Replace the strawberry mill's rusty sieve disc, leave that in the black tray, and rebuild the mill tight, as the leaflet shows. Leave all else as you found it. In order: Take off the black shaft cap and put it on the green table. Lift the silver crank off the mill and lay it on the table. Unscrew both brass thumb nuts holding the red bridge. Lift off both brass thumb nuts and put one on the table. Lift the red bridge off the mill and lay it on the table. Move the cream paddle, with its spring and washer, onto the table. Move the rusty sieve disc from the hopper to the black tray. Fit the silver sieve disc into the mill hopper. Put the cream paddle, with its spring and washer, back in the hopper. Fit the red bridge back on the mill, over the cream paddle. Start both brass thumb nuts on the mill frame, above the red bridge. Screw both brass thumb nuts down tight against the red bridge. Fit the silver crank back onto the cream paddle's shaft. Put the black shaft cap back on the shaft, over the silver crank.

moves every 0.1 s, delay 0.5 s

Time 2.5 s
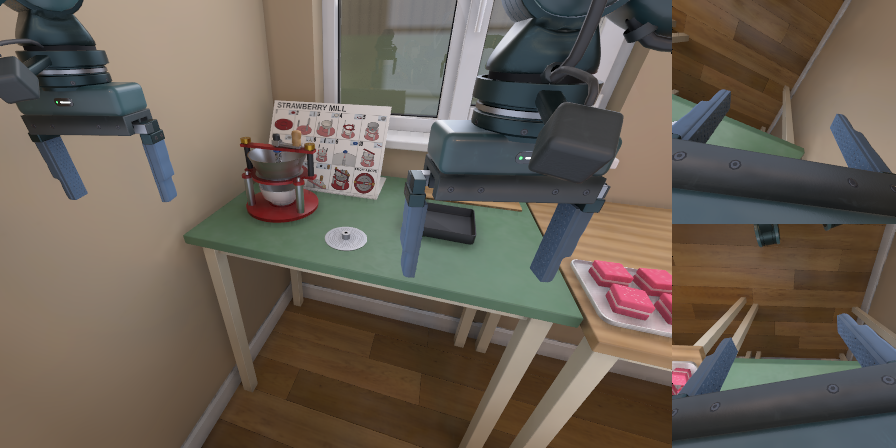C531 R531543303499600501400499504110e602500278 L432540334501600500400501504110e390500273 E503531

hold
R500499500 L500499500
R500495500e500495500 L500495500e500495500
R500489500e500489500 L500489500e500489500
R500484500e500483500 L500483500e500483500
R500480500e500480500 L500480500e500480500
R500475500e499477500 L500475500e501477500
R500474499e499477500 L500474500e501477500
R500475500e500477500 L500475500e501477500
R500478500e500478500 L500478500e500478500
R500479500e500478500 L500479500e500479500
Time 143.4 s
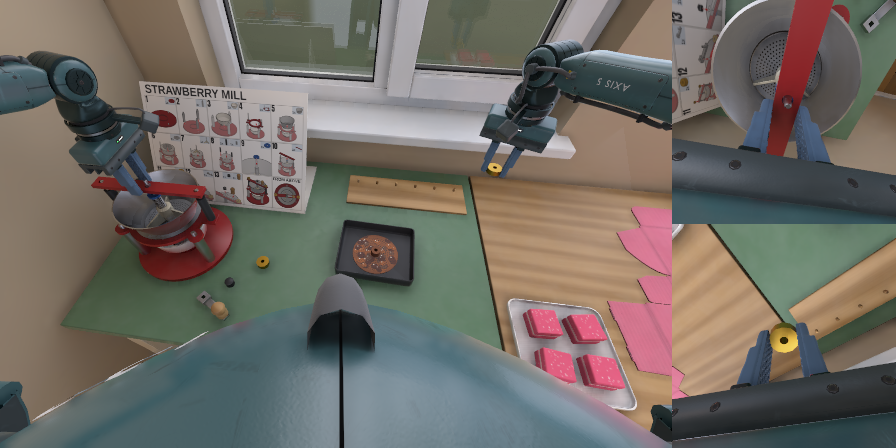C552 R583606370500600500412500548027e604535299 L402605355500600500489500401025e382530285 E501553

hold
hold
hold
hold
hold
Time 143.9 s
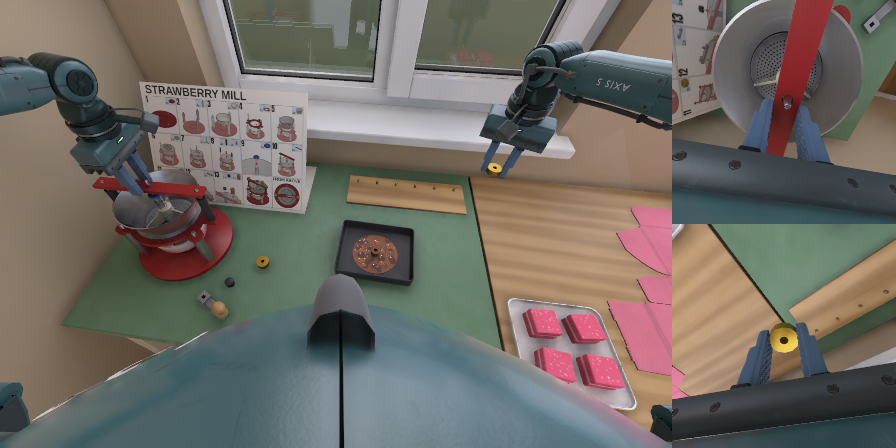C552 R583606370500600500412500548027e604535299 L402605356501600500489500401025e382530286 E501553

L499499499
L499498499
L499498500
hold
L500500501
L499501501
L499502501
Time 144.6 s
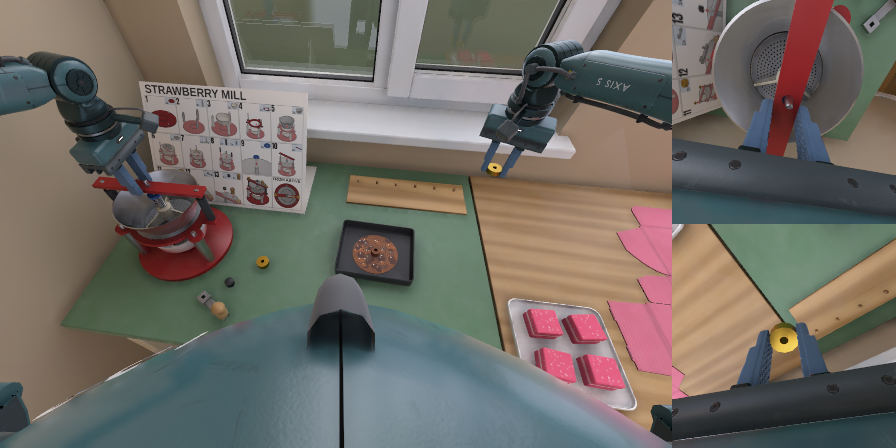C552 R583606370500600500412500548027e604535299 L402605355500600500489500401025e382530285 E501553

L499503500
L499505500
L499507500
L499500500
hold
hold
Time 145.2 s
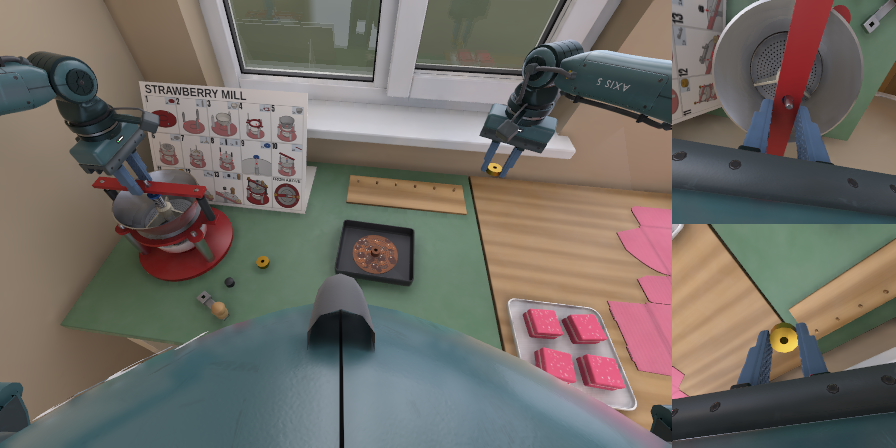C552 R583606370500600500412500548027e604535299 L402605356501600500489500401025e382530286 E501553

hold
hold
hold
L499493500
L499485500
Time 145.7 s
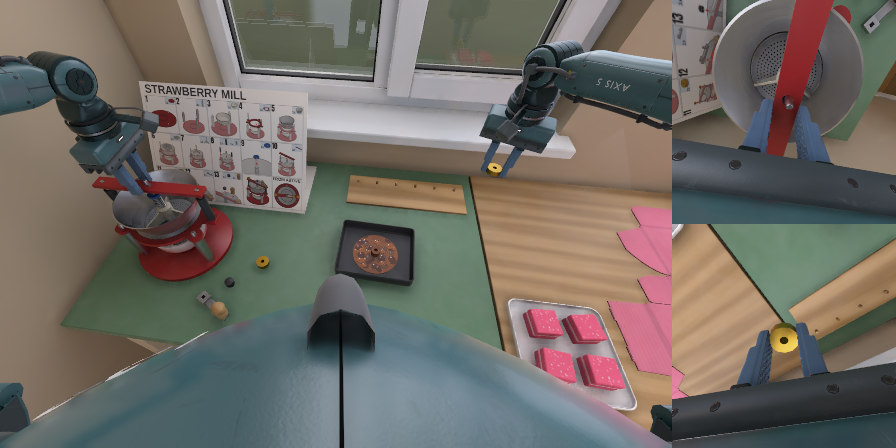C552 R583606370500600500412500548027e604535299 L402605356501600500489500401025e382530285 E501553

L499481500
L499482500
L501489500
L501495500
hold
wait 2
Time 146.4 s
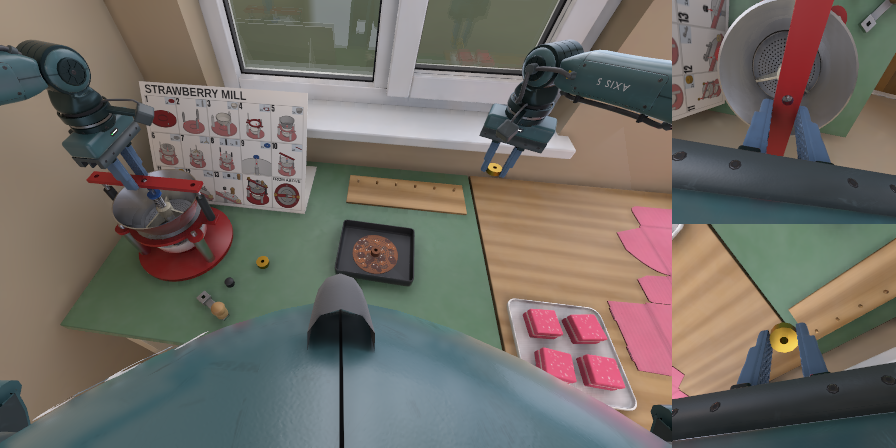C552 R583606370500600500412500548027e604535299 L401599356500600500489500401025e381528284 E501553

L501501500500500501500
L502501499
L502502499
hold
L500503500
L500504500
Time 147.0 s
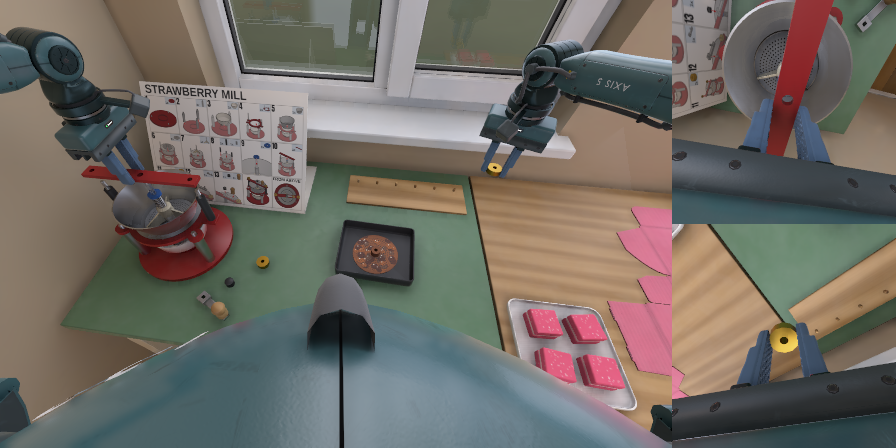C552 R583606370500600500412500548027e604535299 L402597355500600500489500401025e381528284 E501553

L500506500
L500506500
L500505500
L500503500
L500502500
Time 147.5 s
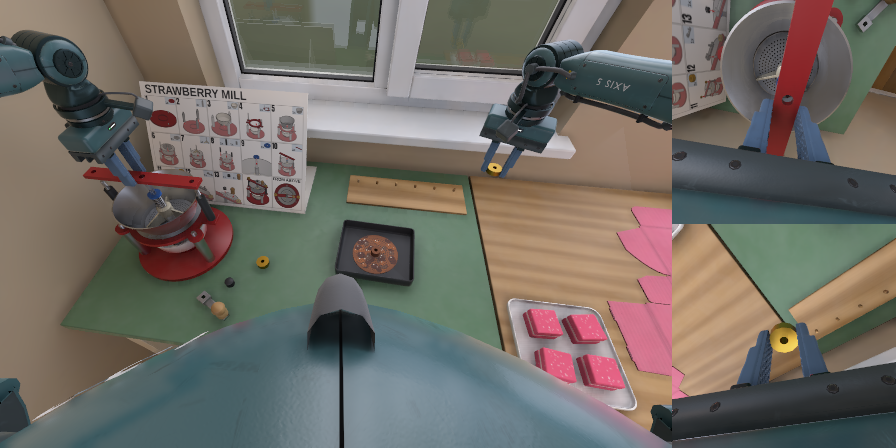C552 R583606370500600500412500548027e604535299 L402599355499600500489500401025e381529285 E501553

L500502500
L500503500
L501503500
L501503500
L500503499
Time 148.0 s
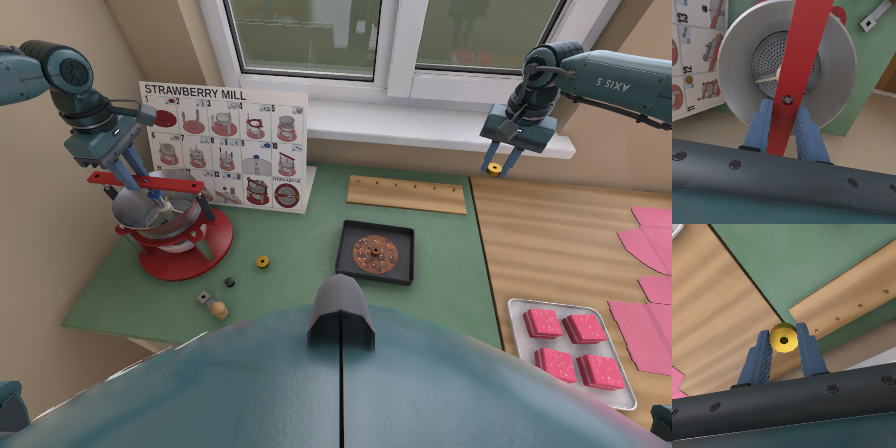C552 R583606370500600500412500548027e604535299 L402601355499600500489500401025e382529285 E501553

L500503499
L500503500
L500503500
L500503500
L500503500
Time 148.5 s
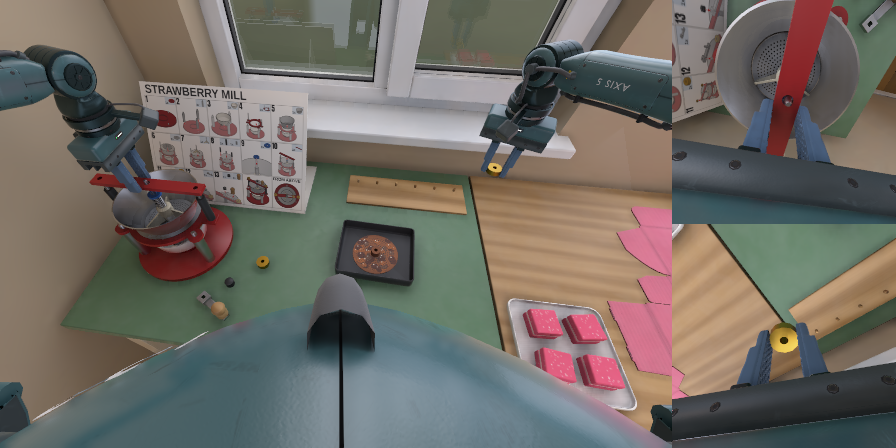C552 R583606370500600500412500548027e604535299 L402603355499600500489500401025e382530285 E501553

L500503500
L500503500
L500504500
L500505500
L500506500
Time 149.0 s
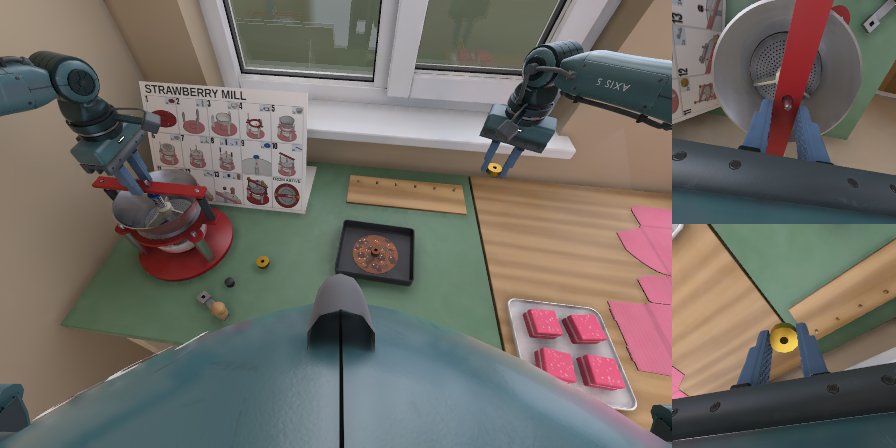C552 R583606370500600500412500548027e604535299 L402605355499600500489500401025e382531285 E501553

hold
hold
hold
L499501500500500501514
hold
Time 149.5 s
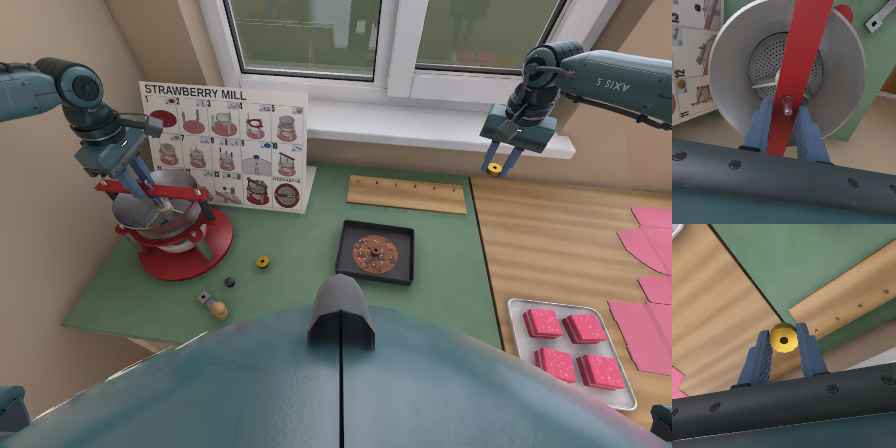C552 R583606370500600500412500548027e604535299 L402607355499600500489500401025e382532286 E501553

hold
hold
L500492500
L500479500e499489498
L505467499500501500506e498483495
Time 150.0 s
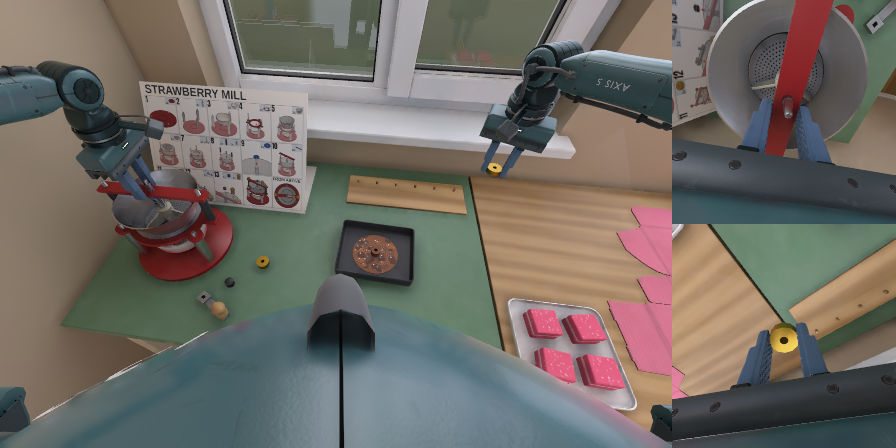C552 R583606370500600500412500548027e604535299 L402608355500600500489500401031e382532286 E501553

L513462496500505500500
L525468493500508500500
L538480489500510500500
L547494486499512500500
L549507485499513500500
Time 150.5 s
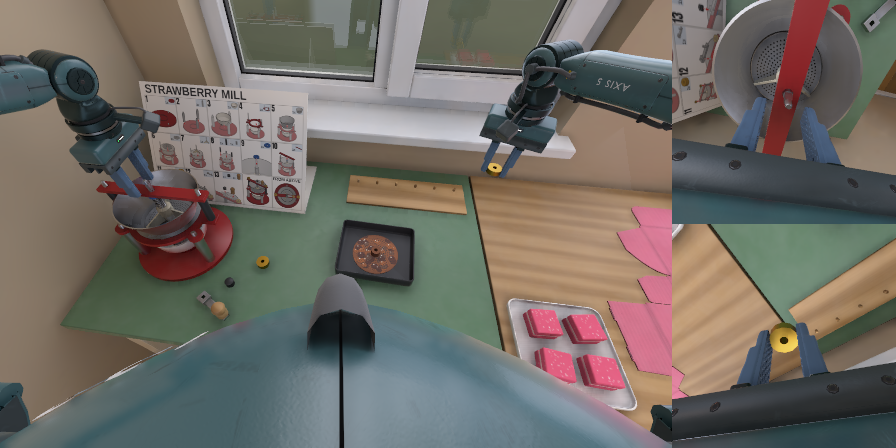C552 R583606370500600500412500548027e604535299 L402602355499600500489500401039e382530285 E501553

L548517486499514499500e511501513
L545523487500515499500e513502515
L542528487500515500500
L539533488500515500500
L535538489500515499500
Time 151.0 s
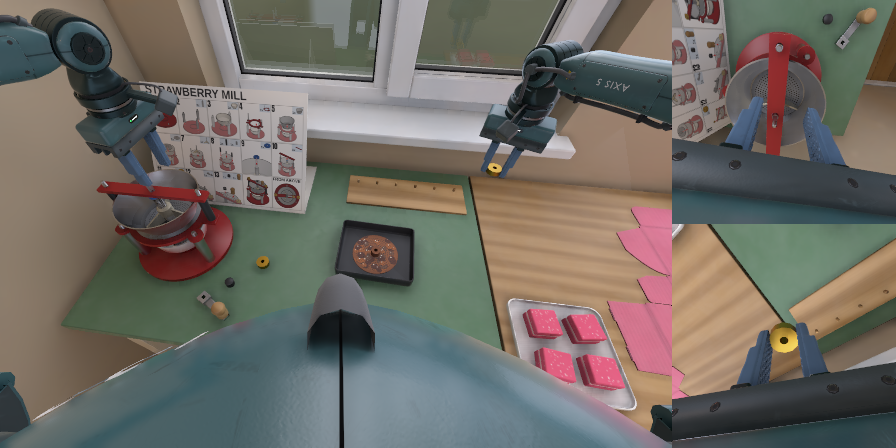C552 R583606370500600500412500548027e604535299 L420592350499600500472500404045e382525285 E501553

L531542490500515499500
L526544492500514499500e518520516
L522547493500514499500e521520516
L517548495500512499500
L513550496500511500500
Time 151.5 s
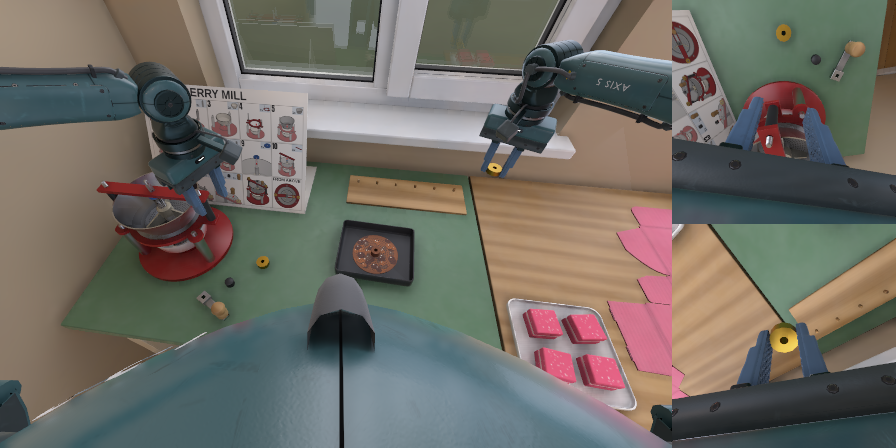C552 R583606370500600500412500548027e604535299 L444608343499600500445500416045e391530295 E501553

L508545497500509500500
L504535499500507500500
L501522500500504500500
L500510500
hold
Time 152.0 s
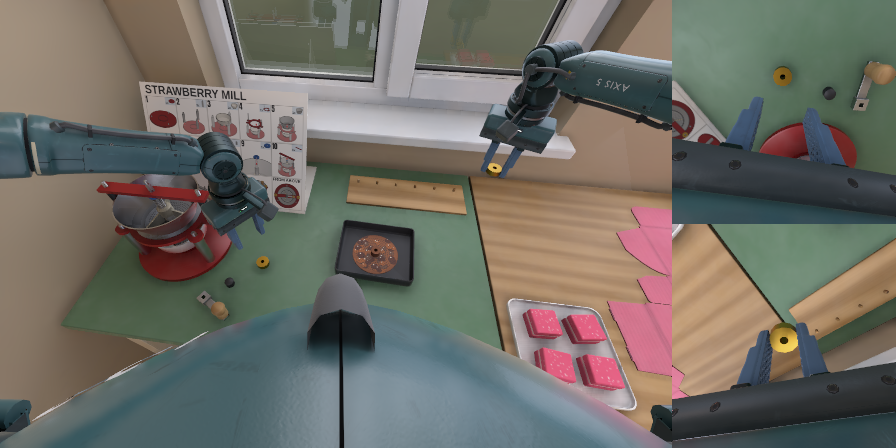C552 R583606370500600500412500548027e604535299 L454631340500600500428500430045e399538302 E501553

L500499500501500499500
hold
hold
L500508500
L501517499e506507502
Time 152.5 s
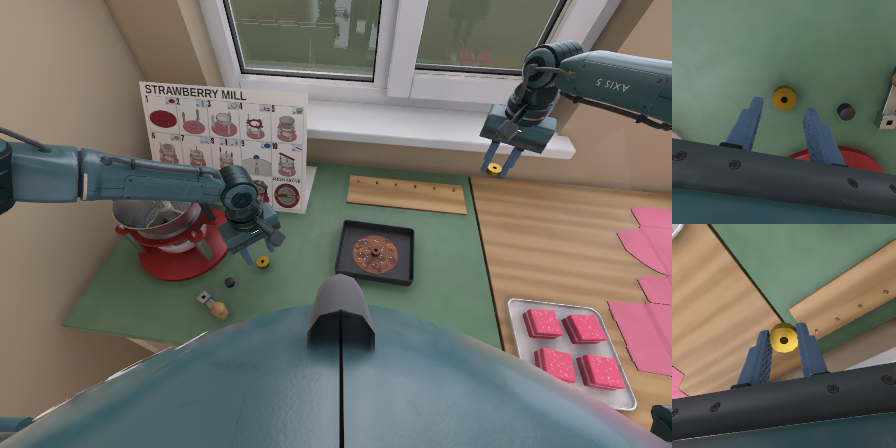C552 R583606370500600500412500548027e604535299 L456644339499600499422499437045e404548304 E501553

L501519498
L500516499
L500512500
L500509500
L500505500
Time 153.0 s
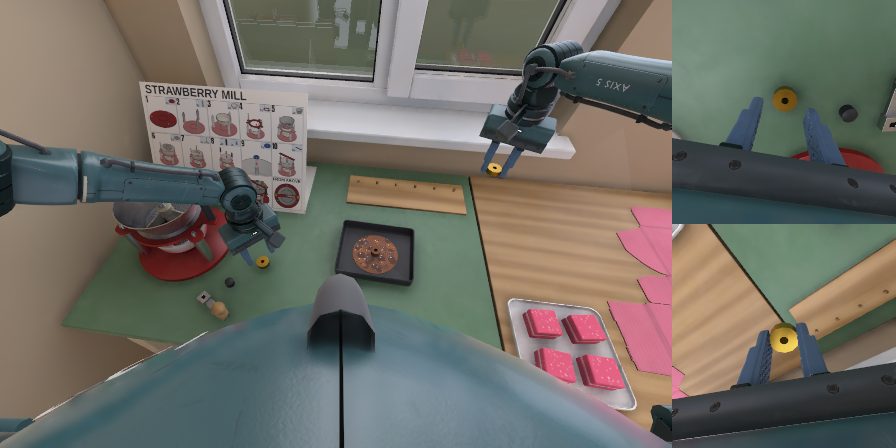C552 R583606370500600500412500548027e604535299 L456647339500600500422500437045e405550304 E501553

hold
hold
L500500500500500500473
hold
hold
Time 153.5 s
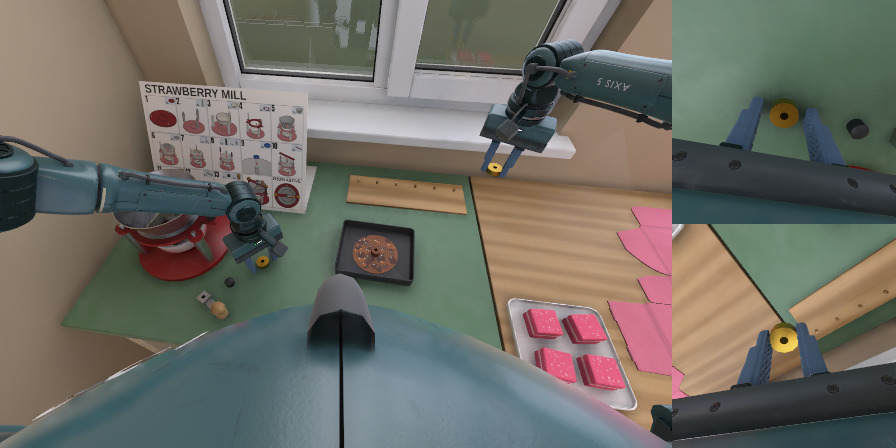C552 R583606370500600500412500548027e604535299 L456653339500600500422500437045e407553304 E501553

hold
hold
hold
hold
hold
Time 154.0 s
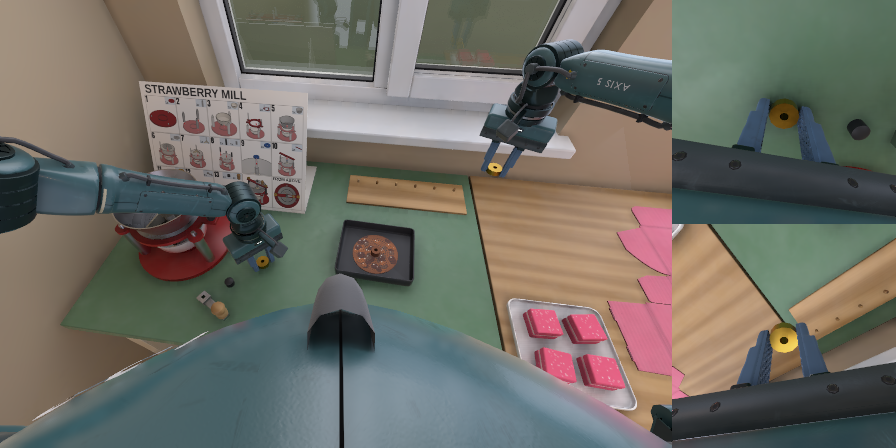C552 R583606370500600500412500548027e604535299 L456653339500600500422500437030e407553304 E501553

L500484502
L499468505
L496456512e492474501
L494453518
L492451524
L491452525
L491453528
L491454528
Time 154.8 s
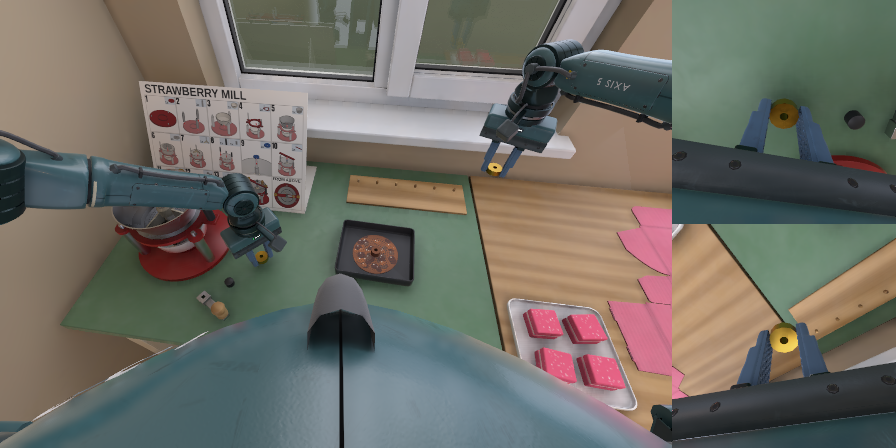C552 R583606370500600500412500548027e604535299 L456646340500600500422501437029e405549304 E501553

L491454530500500501500e506478503
L490455530
L490454531
L490455530
L490456531
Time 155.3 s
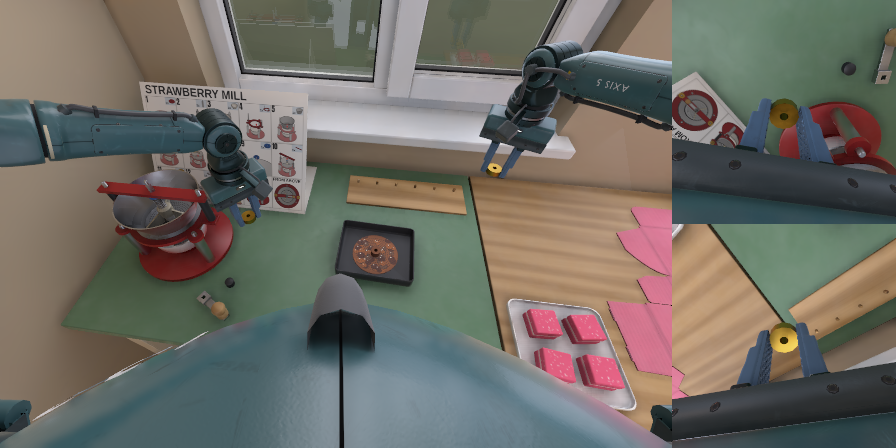C552 R583606370500600500412500548027e604535299 L451619354501600500422501437029e402536304 E501553

L491458530
L492466524
L494475518
L497486510
L499495504
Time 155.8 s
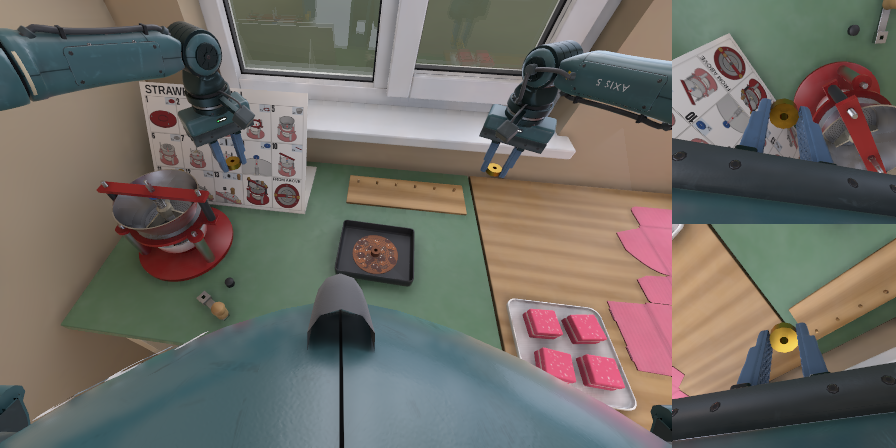C552 R583606370500600500412500548027e604535299 L447597368500600500422500437029e406528306 E501553

hold
hold
B500501501
B499505508
B496513520
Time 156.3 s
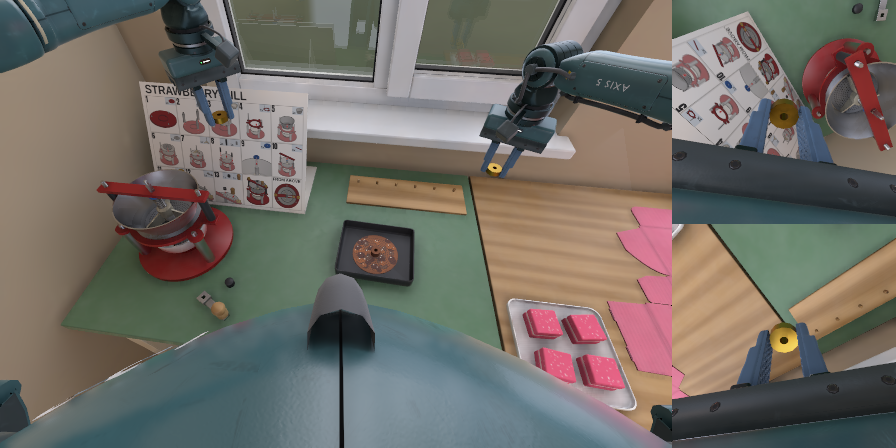C552 R583606370500600500412500548027e604535299 L443581379500600500422500437029e415524309 E501553

B493521533
B492525539
B492524538
B494519528
B497510515
B502506510
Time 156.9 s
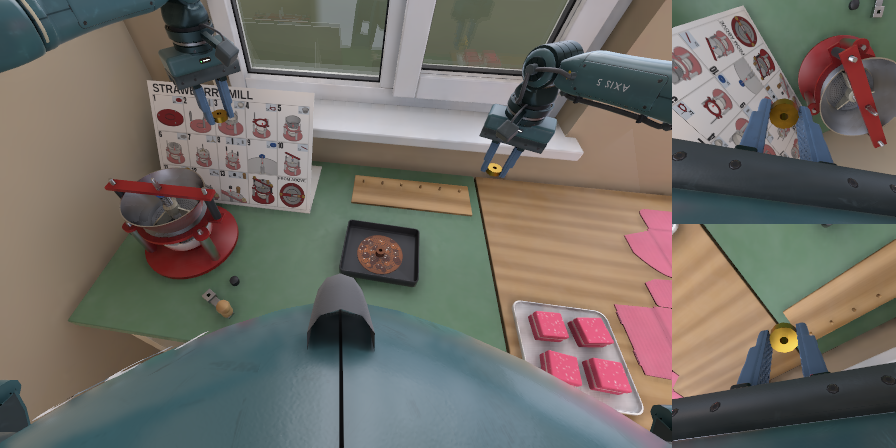C552 R582607370500600500412500548027e603535299 L443581379499600500422500437029e414524309 E501553

B506510520
B510518534
B511523542
B510523539
B507516527
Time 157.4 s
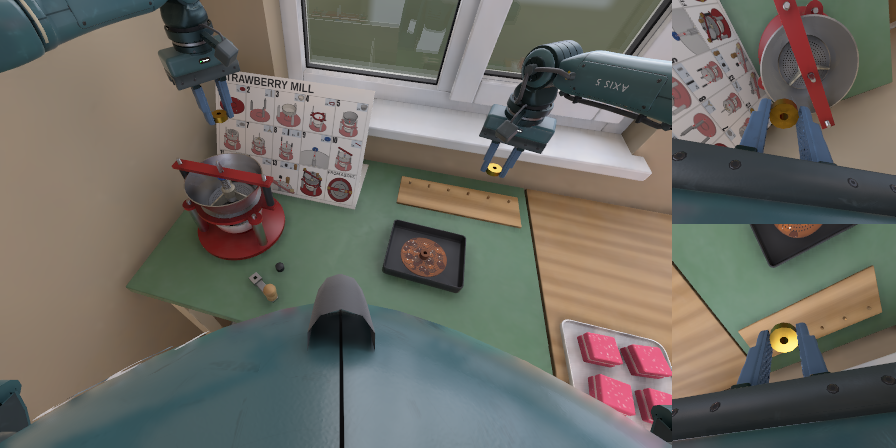C552 R583606370501600500412501548027e605535299 L443581379501600500422501437029e415524309 E501553

B503506511
hold
hold
hold
hold
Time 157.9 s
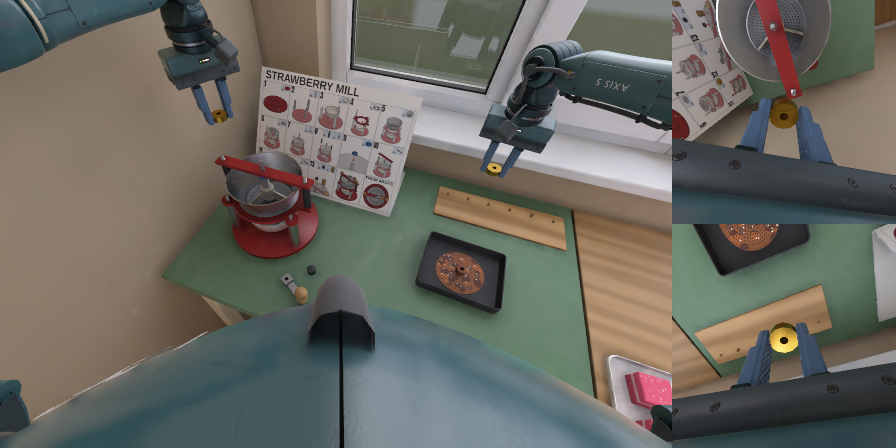C552 R583606370500600500412500548027e604535299 L443582379500600500422500437029e415524309 E501553

hold
hold
R486498498500504500500 L500503499500493500500
R469495497500509500500 L500508499500484500500
R452493496500515500500 L499511499500476500500
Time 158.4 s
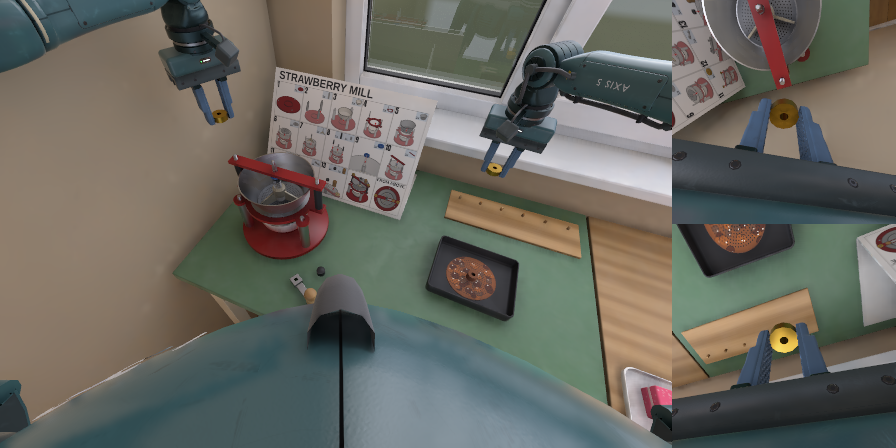C552 R583606370500600500412500548027e604535299 L443581379500600500422500437029e415524309 E501553

R443492495500520500500 L499511499500471500500
R438492494500524500500 L500510499501468500500
R438492494500527500500 L500510499501467500500e499500500
R437492494500529500500 L499510499500467500500
R437492494500530500500e465493516 L500510500500467500500
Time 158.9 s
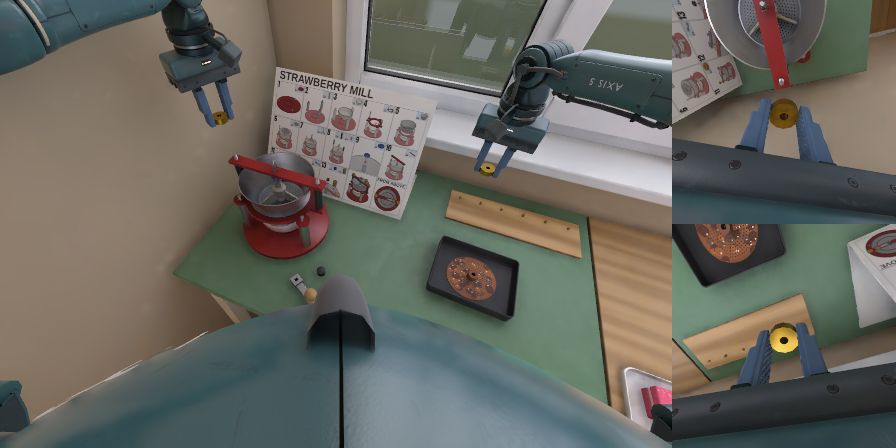C552 R577605369500600500416500554027e603535300 L443583379500600500429500429029e414525309 E501553

R437492494501531500500e461492516 L500510499500467500500
R437493495501530500500 L500510499501467500500
R436493494500529500500 L500510499501466500500
R438493494500527500500 L499510499500467500500
R441496495501524500500 L499511499500469500500
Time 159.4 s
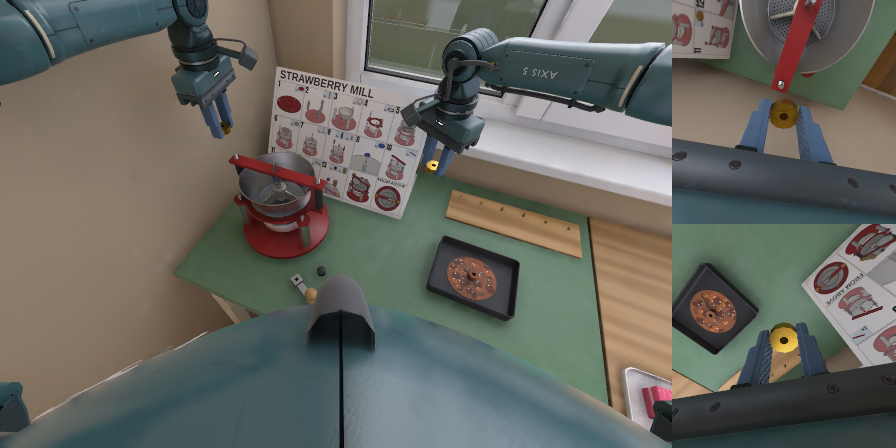C552 R542601365500600500451500587027e586531309 L443589378500600500485500401029e414527309 E501553

R446498495501520500500 L500510499500472500500
R456501496501515501500 L500509499500478500500
R469503497500510501500 L500507499500484500500e501498500
R485503498500505500500 L500504500500491500500e501498500
R495501499
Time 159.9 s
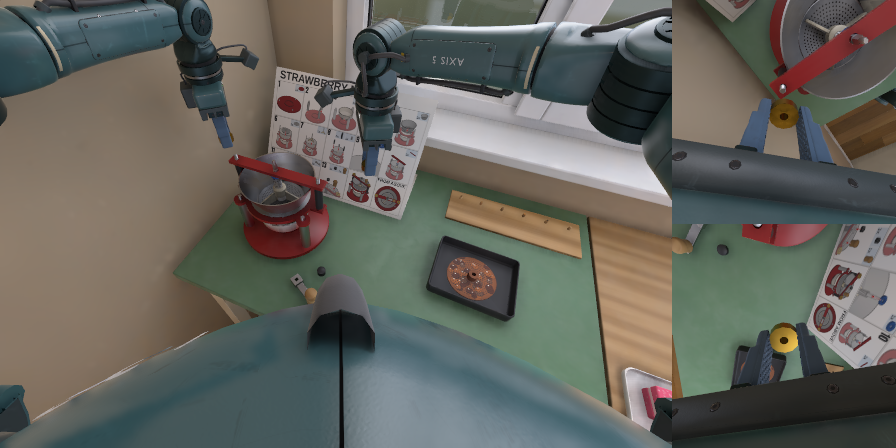C552 R508597362500600499501501600027e562530314 L443594378500600500544500410029e414529309 E501553

hold
hold
hold
R499501501 L501501501
R497502501 L502502502
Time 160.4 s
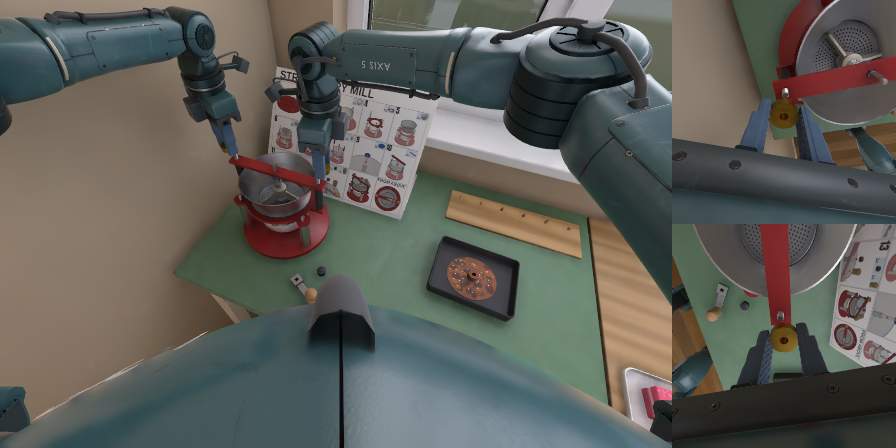C552 R492598360500600500521500598027e550532314 L443598378500600500569500428029e414530309 E501553

R496503500 L503503502
R496503500 L503503502
R496503500 L503503502
R497503500 L502503503
R498504500 L501504502
R499505500 L501505500
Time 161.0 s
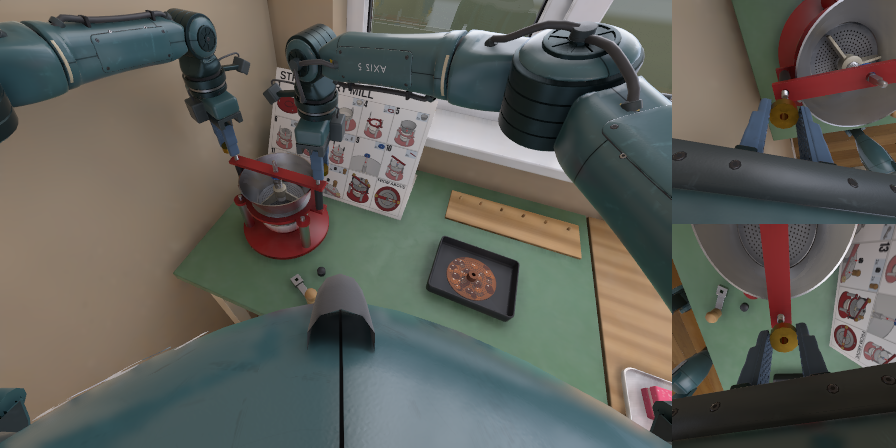C552 R491599360500600500521500598027e549532314 L443599378500600500569500428029e415531310 E501553

R500506500 L500505500501500501500
R500505500 L500505500
R500505500 L500505500500500500500
R500505500 L500505500
R500505500 L500505500
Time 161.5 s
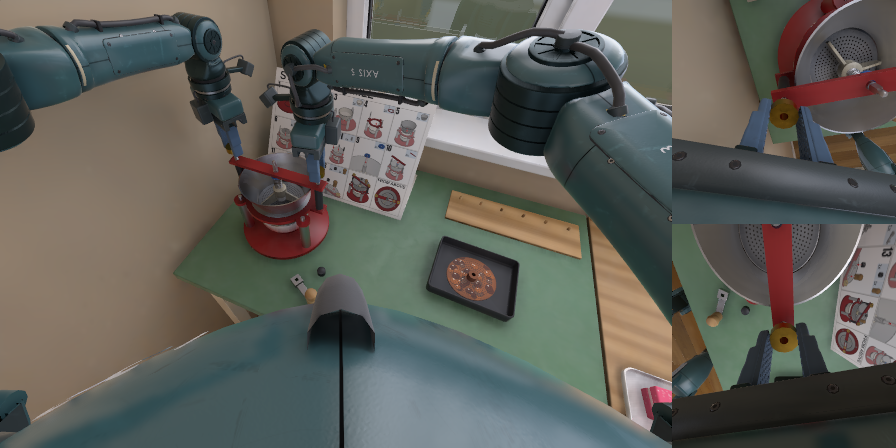C552 R489601360500600500521500598027e547534314 L444601379500600500569499428029e417532311 E501553

R500505500 L500505500
hold
hold
R500502500500523500500 L500502500500522500500
R500502500501546500500 L500502500500545500500
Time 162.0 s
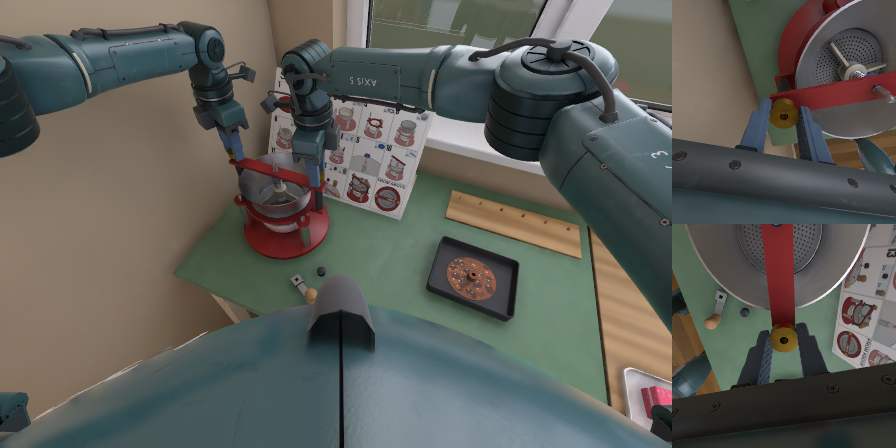C552 R489604360500600500521500598027e547535314 L444604379500600500569500428029e417533311 E501553

R500503500501556500500 L500502500499556500500e499502500
R500503500501557500500 L500502500499557500500
R500502500501557500500 L500502500499557500500
R500502500500557500500 L500502500499557500500e500501500
R500502500500557499500 L500502500499557500500
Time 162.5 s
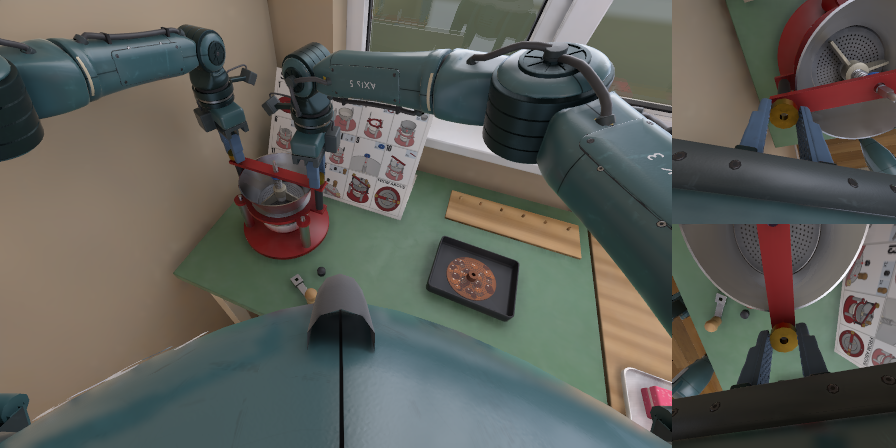C552 R489604360500600500532500595027e546536314 L444605380500600500561500420029e417534311 E501553

R500502500500557499500 L500502500499557500500
R500502500500557499500e497495499 L500502500499557500500
R500502500500556499500 L500502500499557501500
R500502500500557499500 L500502500499557501500
R500502500500556499500e498499500 L500502500498557501500e503500501
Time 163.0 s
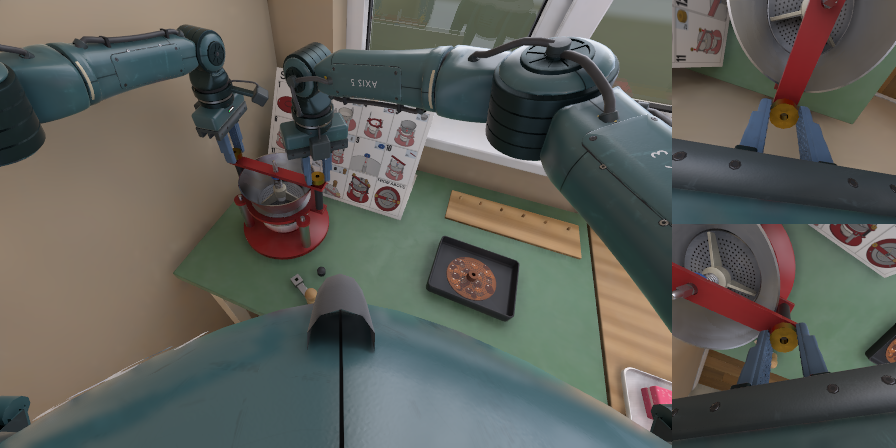C552 R489604360499600500598501522027e547535314 L444605380500600501464501407029e416535311 E501553

R500502500500556499500 L500502500498557501500
R500502500500557499500 L500502500499556501500
R500502500500557499500 L500502500499556500500
R500502501500552499500 L500502500499553500500e501501500
R500502501500534499500 L501502500500535500500
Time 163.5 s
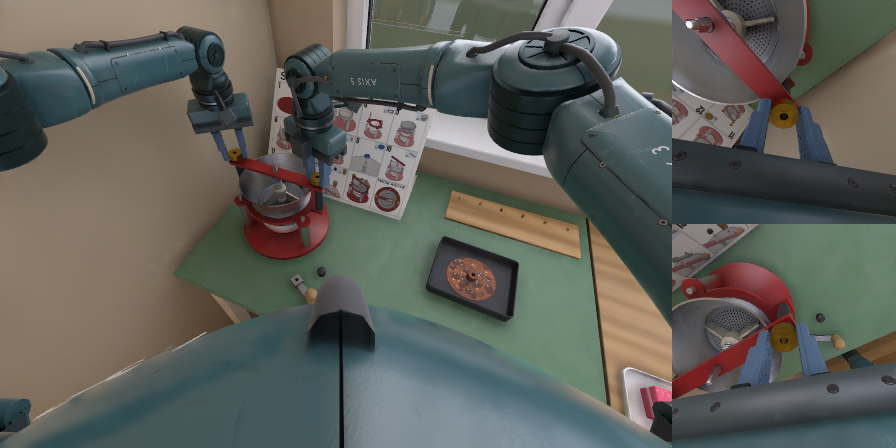C552 R489605361499600500569500428027e546533314 L444605380501600501402501482029e416537311 E501553

hold
hold
hold
R500500501500500500500 L500500501
hold
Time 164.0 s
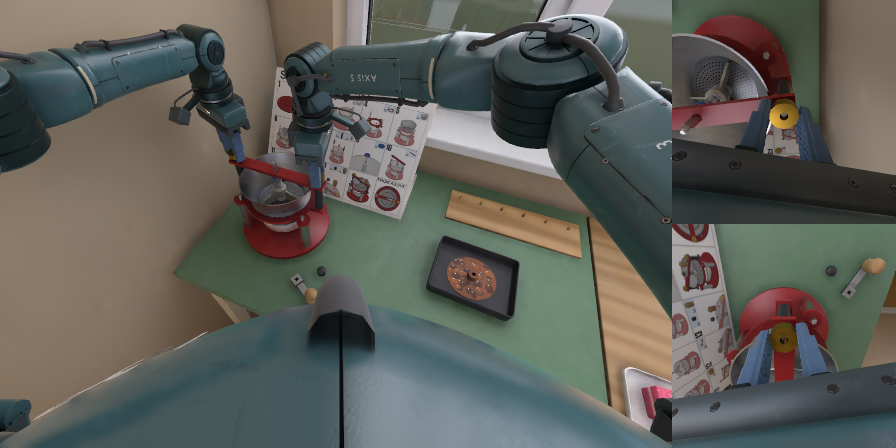C552 R489604360499600500476500403027e545531314 L444604380500600500432500574029e416537311 E501553

hold
hold
R500500500 L500500500
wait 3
R500500500500500500510 L500500500500500500510
L500500500500500500508
hold
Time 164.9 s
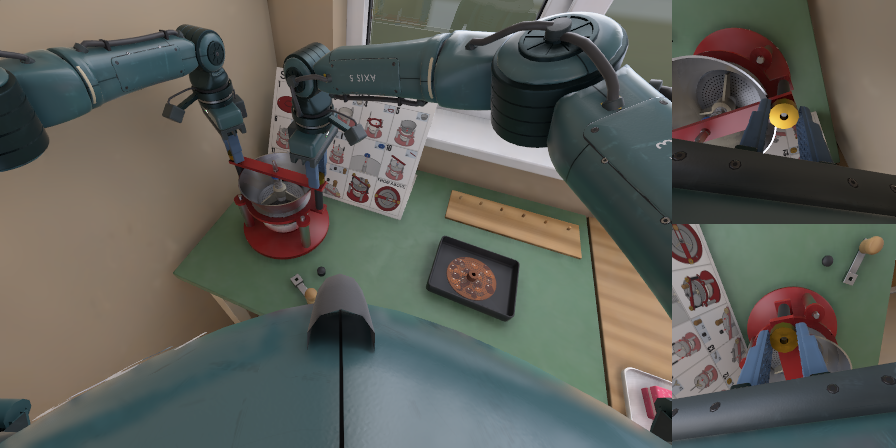C552 R489604360499600500465500406027e545531314 L444605379500600500441500581029e416537310 E501553

hold
R500501500500495500500 L500501500500495500500
R500501500500477500500 L500501500500477500500
R500502500500459500500 L501501500500459501500
R500501500500450500500 L501501499500450501500
R500501500500449500500 L500501499500449500500e501496501
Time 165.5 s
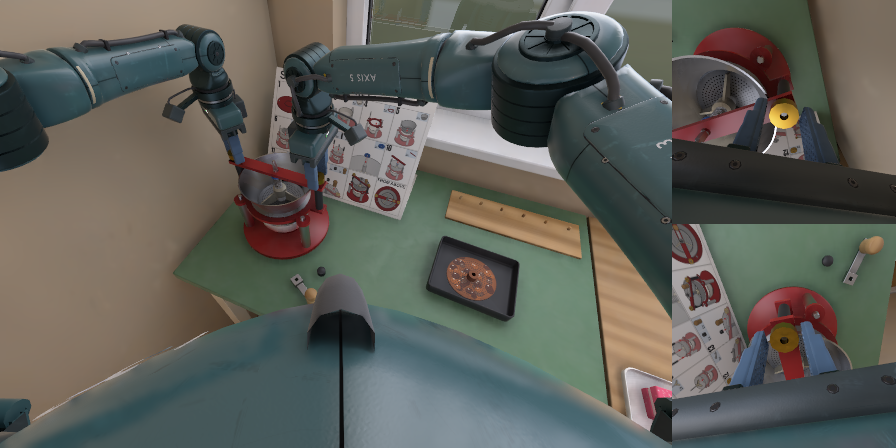C552 R489604360499600500465500406037e545531314 L444605379500600500441500581037e416537310 E501553

R500500500500448500500 L499500500501449500500
R500500500500448500500 L500499501501449500500
R500499500500448500500 L501499500501448500500
R500500500500448500500 L500500500500448500500
R500500500499449500500 L500500500500449500500e501498500
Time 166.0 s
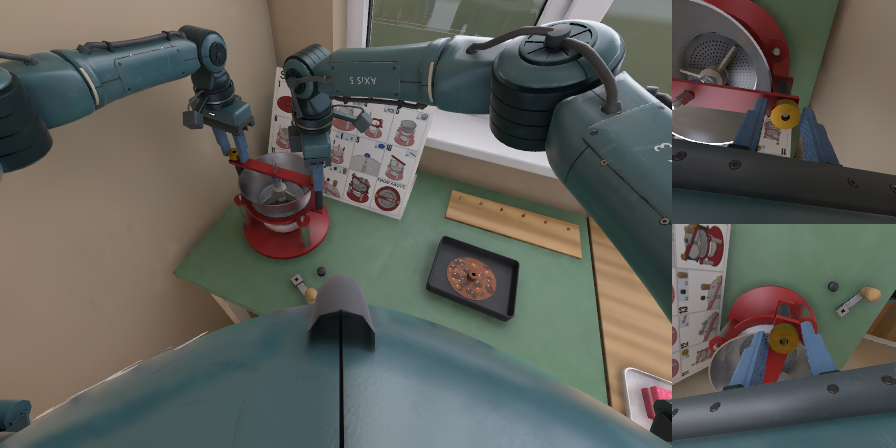C552 R489605360499600500532500405037e546532314 L444605379500600500403500526037e416537311 E501553

R500500500499448500500 L500500500501448500500
R500500500500448500500 L500499500501448500500
R500500500500449500500 L500499500500448500500e501497500
R500499500500449500500 L500500500500449500500
R500499501500448500500 L500500500501449500500
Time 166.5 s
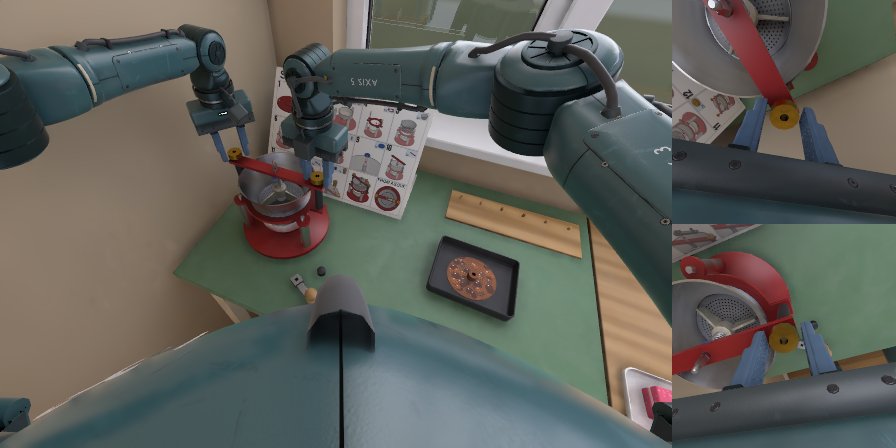C552 R489605360500600500592500462037e547533314 L444605379500600500417500445037e416536311 E501553

R500500500500448500500 L500500499501448500500
R500500500499448500500 L500500500500448500500e501496501
R500500500499449500500 L500500500500449500500
R500500500500453501500 L500499501501453500500
R500500500500471501500 L500499500500471500500
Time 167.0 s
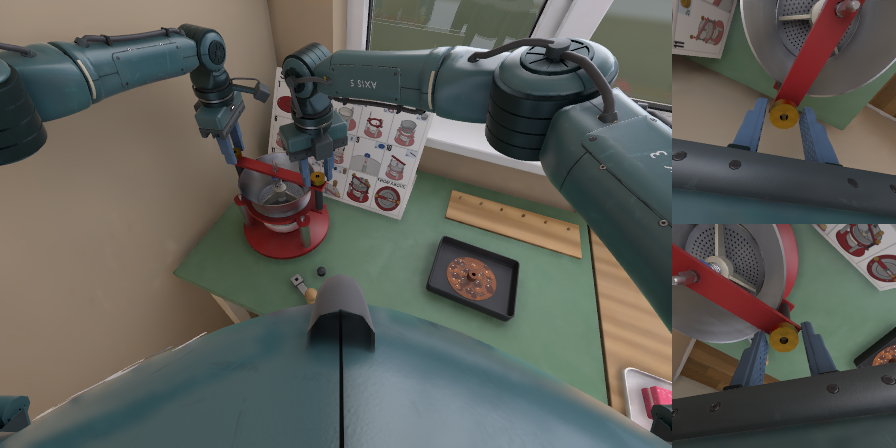C552 R489604360500600500585500552037e547535314 L444605379500600500495500400037e417535311 E501553

R500500500500490500500 L500499500500489500500
hold
R500500500500500500484 L500500500500500501484
hold
L500500500500501500500
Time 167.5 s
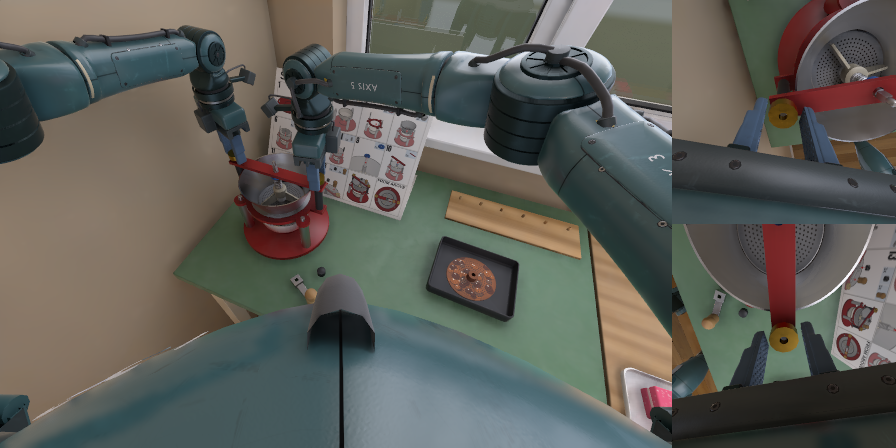C552 R489605360500600500514500599037e547536314 L444605379500600500574500433037e417535311 E501553

hold
R500500500500505500500 L501500500500505500500
R500500500500524500491 L501500500500523500493
R500500500500542500500 L501500500499542499504e499500500
R500500500500550500500 L500500499499550499500
